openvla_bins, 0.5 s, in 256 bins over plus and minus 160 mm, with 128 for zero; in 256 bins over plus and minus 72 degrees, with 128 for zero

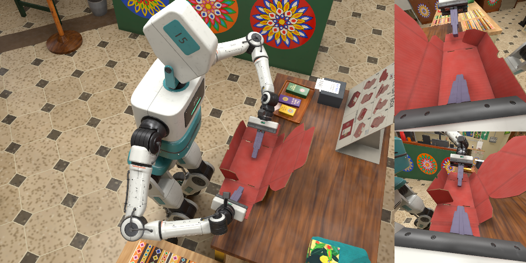R 177 242 1521, 40 -32 86, 90 33 -29, 0. L 258 106 1663, -24 96 12, -93 -26 25, 0. Base. Camera 2233, -2 -62 -78

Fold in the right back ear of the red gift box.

178 176 97 128 136 138 0 128 128 128 128 128 128 0 128 128 128
